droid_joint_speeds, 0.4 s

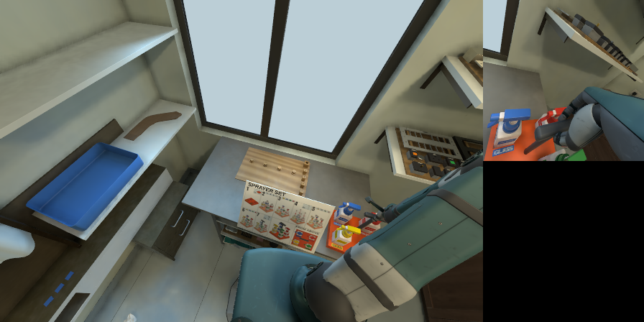R joints 47 39 127 -24 11, 406 -336 268, 9 6 -99, 57 -82 0, 10, tips 8 28 124, 16 62 125, 7 45 63. Torso joints 843. Base. Camera 13 186 1028, 60 11 -79, 19 -98 0

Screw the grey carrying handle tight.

[-0.04, -0.02, -0.03, 0.08, -0.48, 0.81, -0.033, -0.055, 0.010, -0.003, 0.045, 0.011, 0.000, 0.000, 0.000, 0.000, 0.000, 0.000, 0.000]
